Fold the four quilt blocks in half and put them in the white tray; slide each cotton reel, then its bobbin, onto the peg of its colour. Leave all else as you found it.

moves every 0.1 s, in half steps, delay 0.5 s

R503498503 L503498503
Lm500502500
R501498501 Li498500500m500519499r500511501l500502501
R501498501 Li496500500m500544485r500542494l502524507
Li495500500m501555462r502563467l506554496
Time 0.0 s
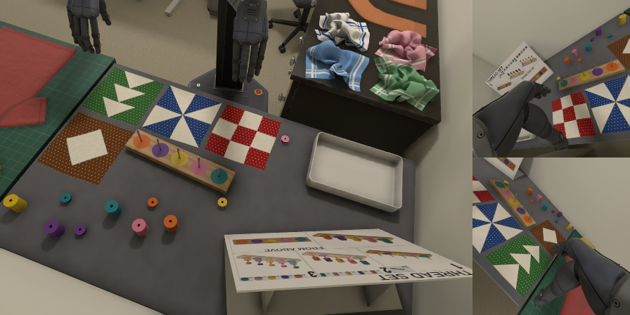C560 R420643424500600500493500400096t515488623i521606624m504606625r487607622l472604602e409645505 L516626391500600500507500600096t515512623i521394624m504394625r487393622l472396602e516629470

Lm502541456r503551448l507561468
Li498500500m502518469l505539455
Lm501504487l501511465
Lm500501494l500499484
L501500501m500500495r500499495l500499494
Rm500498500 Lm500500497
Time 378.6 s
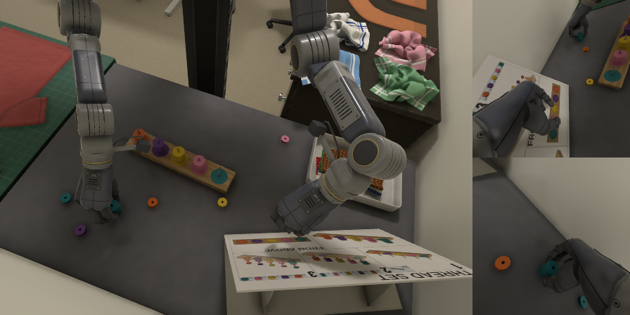C560 R441680311500600496492496400026t515524625i524565626m506565626r490540566l479539560e416622413 L544650301503599511584492553014t515474625i515433625m506457574r490460566l479461559e556609382

Rt503526491i498485495m500487495r500500497l501500498
Rl501501498
Rr500500497l500500498
hold
Rr500501497l500500498
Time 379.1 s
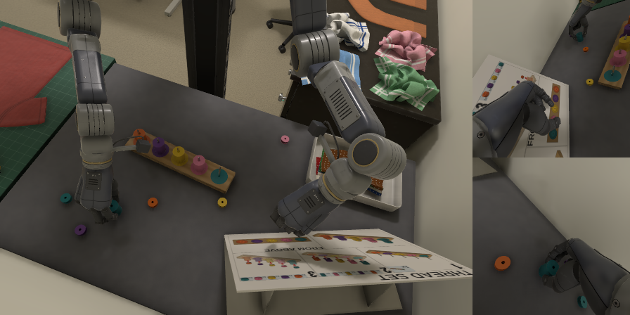C560 R441680311500600496492496400023t515527624i524565626m506565625r490540563l479539557e416622413 L544650301503599511584492553014t515474625i515433625m506457574r490460566l479461559e556609382

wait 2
R500482503r500501498l500501498
R500462503
R503446503
R509436506r499501499l500501499
R523434511500498500500
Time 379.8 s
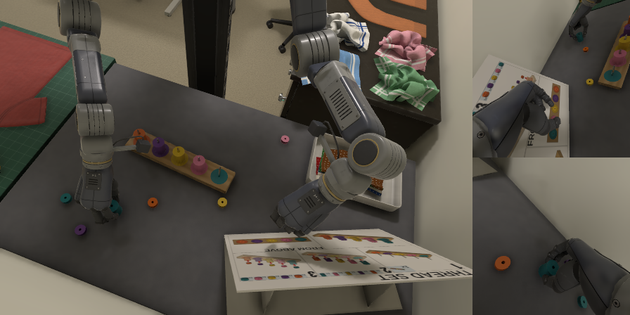C560 R441680311500600496492496400023t515527624i525564625m506565625r490541558l479540553e416622413 L544650301503599511584492553014t515474625i515433625m506457574r490460566l479461559e556609382

R538442518500496500500
R550458521500496500500
R554472522501496501500
R555480524501494501500e507496490
R558482527500494500500e507496490
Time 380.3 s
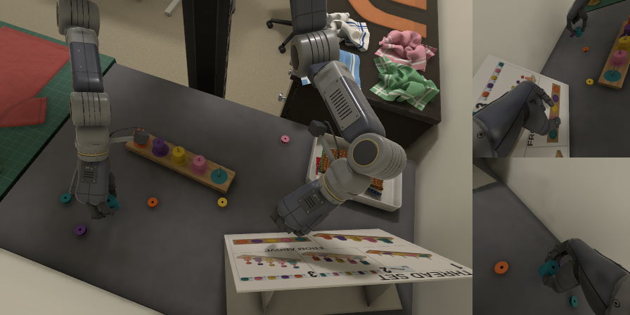C560 R442669311500600496492496400023t515527624i525564625m506565625r490542556l478541551e415622413 L544650301503599511584492553014t515474625i515433625m506457574r490460566l479461559e556609382

R562484528
R567486529501496499500
R567488529501494499500
R567490529500494500500
R568492531500494500500
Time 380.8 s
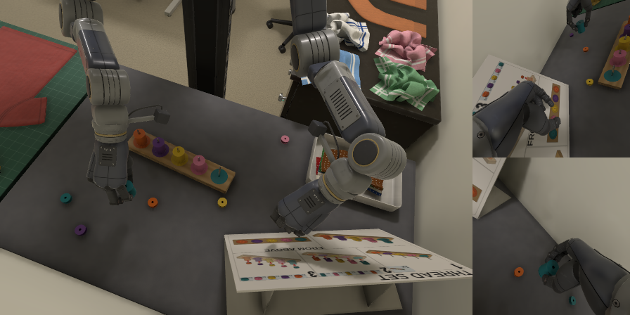C560 R455659316499600497496496400023t515527624i525564625m506565625r490542556l478542551e417622412 L544650301503599511584492553014t515474625i515433625m506457574r490460566l479461559e556609382

R569494529500494500500
R568494528t504526491r500501500
R567496529500496500500
R567500529499494499500
R564504529499494499500
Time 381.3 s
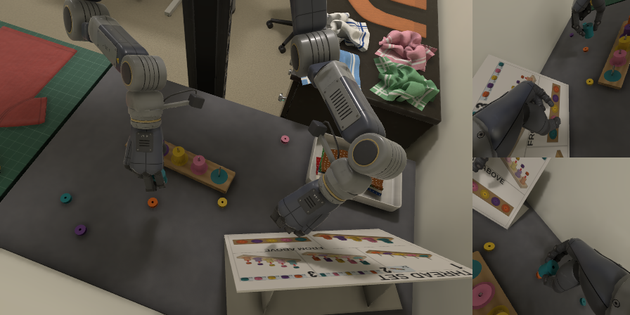C560 R473655324500600497501497400023t515527624i525564625m506565625r490542556l478542551e422622410 L544650301503599511584492553014t515474625i515433625m506457574r490460566l479461559e556609382

R562506528500496500500e527490481
R560510528e528488480
R547512521500498500500
R530512515
R513506507
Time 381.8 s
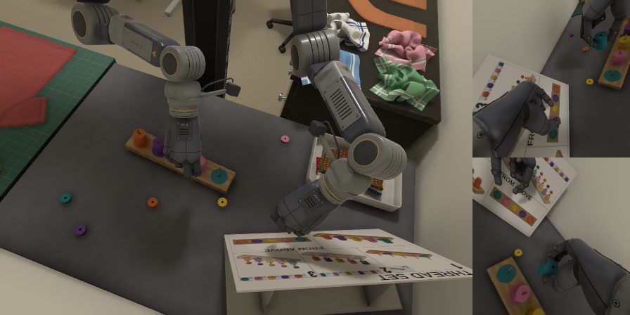C560 R494655332500600496506496400023t517527624i525564625m506564625r490543556l478542551e430621406 L544650301503599511584492553014t515474625i515433625m506457574r490460566l479461559e556609382

hold
R497498503
hold
hold
R497502500
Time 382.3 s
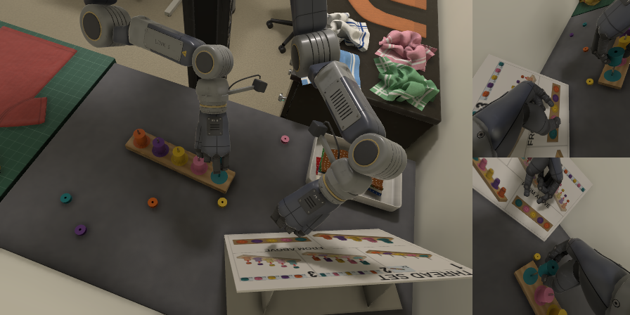C560 R507658337500600497508497400023t517527624i525564625m506564625r490543556l478542551e436619403 L544650301503599511584492553014t515474625i515433625m506457574r490460566l479461559e556609382

R497506500
R497506500t501526491
R499506501
R499506501
R499506504
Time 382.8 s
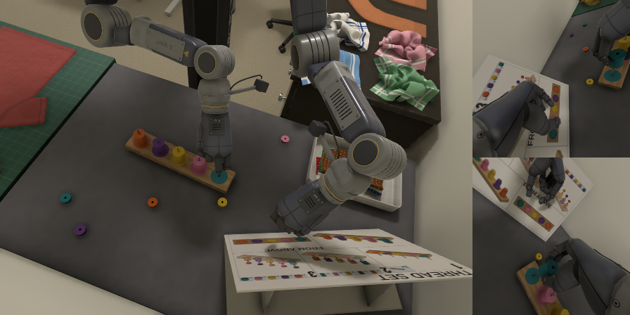C560 R507658337500600496508497400023t517527624i525564625m506564625r490543556l478542551e436619404 L544650301503599511584492553014t515474625i515433625m506457574r490460566l479461559e556609382

R499506504
R499506501
R499504501
R499504501
hold
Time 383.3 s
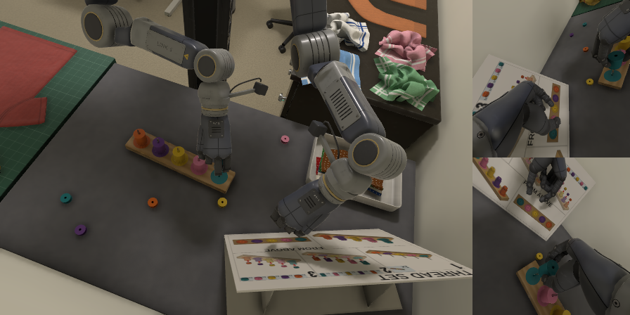C560 R507660336500600497508497400023t516527624i525564625m506564625r490543556l478542551e436619404 L544650301503599511584492553014t515474625i515433625m506457574r490460566l479461559e556609382

hold
hold
R497504503
R497510503
R497516503
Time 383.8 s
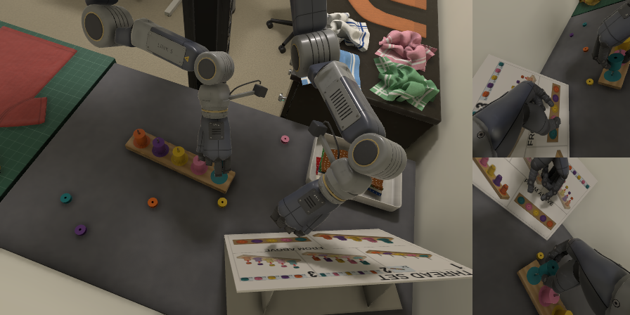C560 R507662336500600497508497400023t516527624i525564625m506564625r490543556l478542551e436619404 L544650301503599511584492553014t515474625i515433625m506457574r490460566l479461559e556609382

R500518503
R500520503
R497522503
R497522503
R499520501
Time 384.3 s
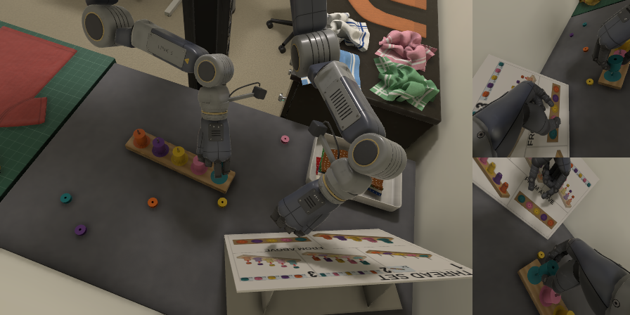C560 R507664336500600497508497400023t516527624i525564625m506564625r490543556l478542551e436620405 L544650301503599511584492553014t515474625i515433625m506457574r490460566l479461559e556609382

R499520501
R499518501
R497516503
R497512503
hold
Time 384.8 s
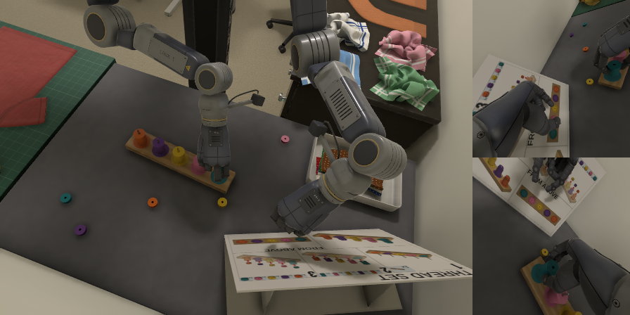C560 R507670336500600497508497400023t516527624i525564625m506564625r490543556l478542551e436620406 L544650301503599511584492553014t515474625i515433625m506457574r490460566l479461559e556609382

R500500503
hold
hold
Rt501520495i497489497m499491497
Rt500507499i499496499m500497499
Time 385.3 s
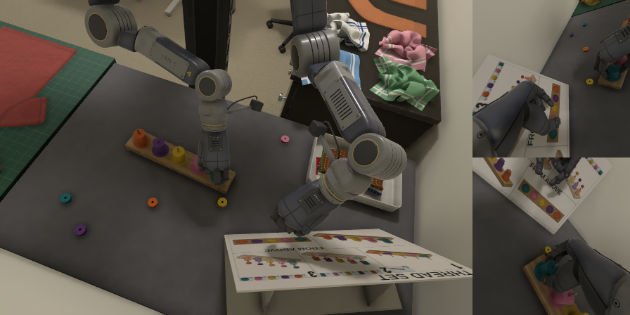C560 R507674336500600497508497400023t516527624i525564625m506564625r490543556l478542551e437621407 L544650301503599511584492553014t515474625i515433625m506457574r490460566l479461559e556609382

Rt500499500i500501500m500501500
Rt500498500i501502500m501502500
Rt500498500i500503500m500503500
Rt500497500i500504500m500504500
Rt500493500i499510500m500510500r500498504l500498504
Rt499494500i499508500m500508500r500499504l500499503
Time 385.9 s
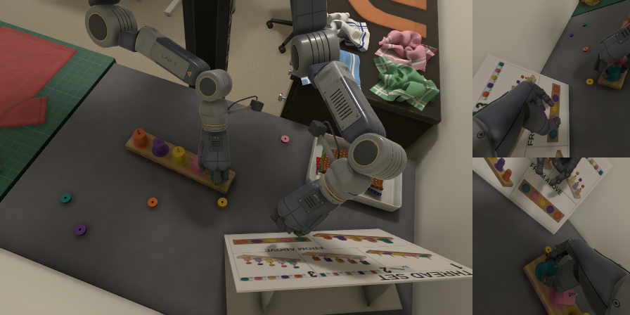C560 R507675336500600497508497400024t516525625i525565626m506565625r490543556l478542551e437621407 L544650301503599511584492553014t515474625i515433625m506457574r490460566l479461559e556609382

Rt499497500m500505500r500498507l501498506
Rr500500504l501500503
Rr500500503l500500503
Rr500500502l500500502
Rr500500502
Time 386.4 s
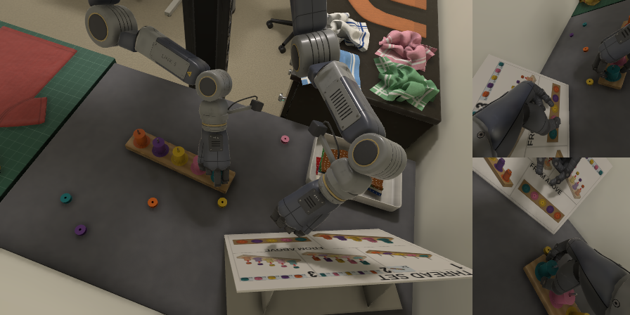C560 R507674336500600497508497400041t516518625i524575626m506575625r490542559l478540553e437621407 L544650301503599511584492553014t515474625i515433625m506457574r490460566l479461559e556609382

hold
Rr500500501l501500501
Rr500499501
hold
Rr500499501
R497484503
R497468503
R499458501
